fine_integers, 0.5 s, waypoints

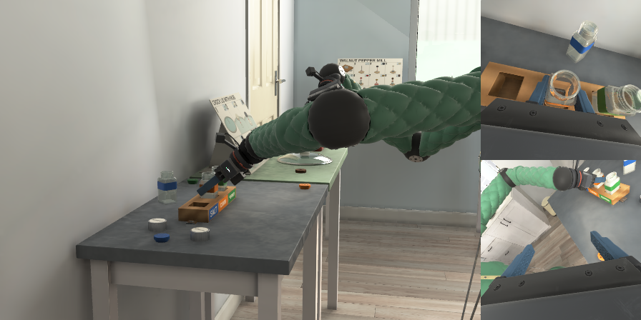R 650 -46 1006, -9 87 -49, 91 -13 -39, 110. L 875 319 816, 76 13 -64, 17 -99 0, 43. Camera 112 1831 1188, 39 -90 -17, -92 -40 -1
64996,-4594,100618,-17589,-12159,-6065,11000,87536,31936,81559,-27702,-2367,-13048,4333

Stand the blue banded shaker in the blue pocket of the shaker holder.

65003,-4577,100625,-17581,-12161,-6079,11000,87533,31960,81384,-27695,-2366,-13044,7033
